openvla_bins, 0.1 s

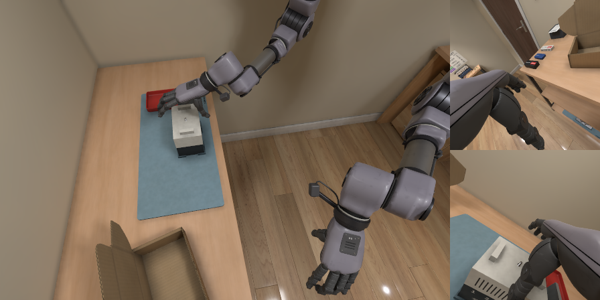R -139 -117 772, -26 61 75, -95 -1 -31, 96, tips 15 -32 111, 28 128 109, 5 126 112, -18 125 108, -42 112 96. L 213 256 531, -9 57 82, 23 -79 57, 96, tips 15 12 123, 26 -105 124, 5 -106 125, -16 -106 122, -40 -102 103. Base. Camera 749, 0 -53 -85

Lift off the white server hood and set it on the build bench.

128 133 136 128 128 128 255 128 128 128 128 126 130 128 130 127 128 127 130 128 128 128 128 128 128 128 128 128 255 128 128 128 128 128 128 128 128 128 128 128 128 128 128 128 128 128 128
